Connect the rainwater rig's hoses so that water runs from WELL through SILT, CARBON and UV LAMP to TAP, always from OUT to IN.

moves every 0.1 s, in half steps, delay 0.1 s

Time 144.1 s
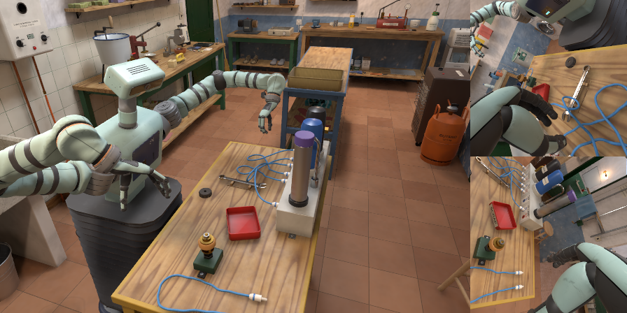C530 R448612397515596476588497546080t513490603i520588605m505589605e356600403 L533648561516598487562500578022t513478604i520443605m505443605e480611619

R506508498500494500500t500511502i500493501m500494500
R517526493502488501500t500516501i500488500m500488500
R534550486504482501500i500492499m500488500
R547568483505476503500t500509499m500488500
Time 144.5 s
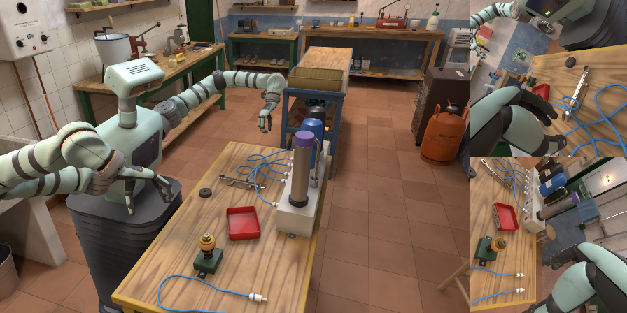C530 R452618396517596480584497554061t513504605i520575606m505579605e359602399 L533648561516598487562500578022t513478604i520443605m505443605e480611619

R553578483504472505500t500509500i500495499m500488500
R555580482503472503500t500513500i500489500m500488500
R555578482503472503500t500514500i500488500m500488500
R553578483504472505500i500488500m500488500
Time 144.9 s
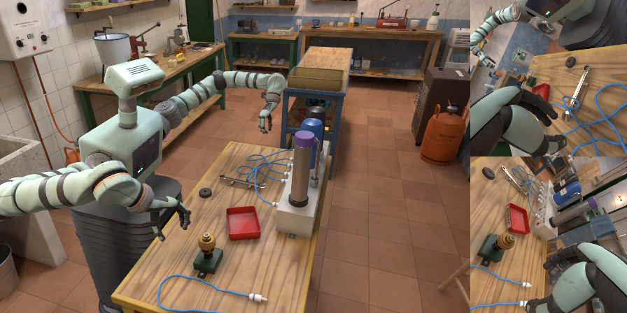C530 R465636392517598486571498570037t513516605i520566605m505565606e373609391 L533648561516598487562500578022t513478604i520443605m505443605e480611619

R553578483502472506500t500503500m500495500
R555578482501472504500t500503500i500495500m500495500
R555578482503472503500t500500499i500499500m500499500
R555578482501472504500t501506498i500497499m500495498
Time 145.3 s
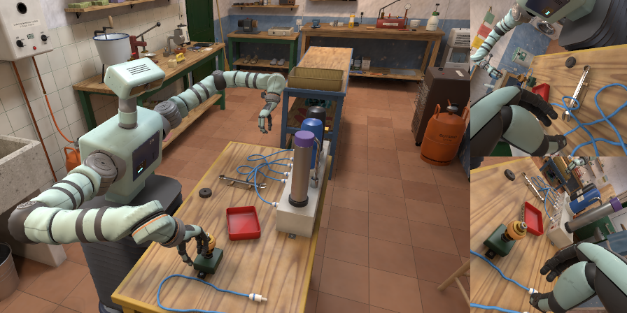C530 R478655388515599493554498584025t513521604i520559605m505558606e390621386 L533648561516598487562500578022t513478604i520443605m505443605e480611619

R555576482500472506500t500499500i500499500m500499500e595554498
R558574484502474506500t500506499i500496499m500496499e604550508
R563570480499474504500t501512497i499494499m500495498e616554521
R569564479499472504500t500498500i500501500m500501500e635556543
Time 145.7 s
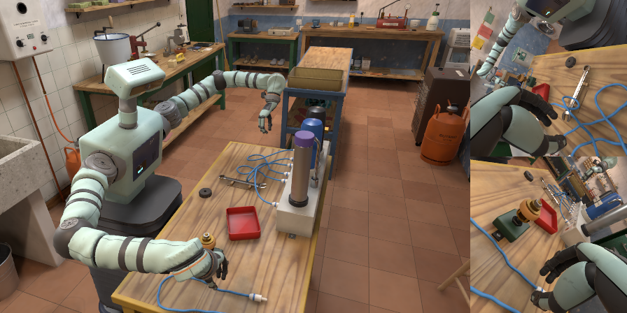C530 R489670385512599497537499593019t513524604i520556605m505555605e406630386 L533648561516598487562500579022t513478604i520443605m505443605e480611619

R558550484499480502500t500496501i500501501e622546549
R541532491498492501500e590528545
R519512495e552512529
hold
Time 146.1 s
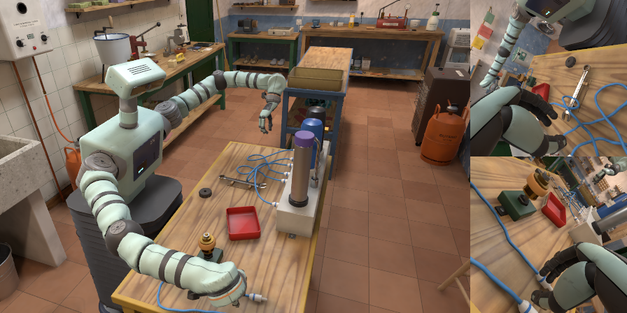C530 R501681382510599498526499597021t513523604i520556605m505556605e431640397 L534648561516598487562500578022t513478604i520443605m505443605e480610619

R496494499498500501500
R496494501498500501500
R499496502
R498498501
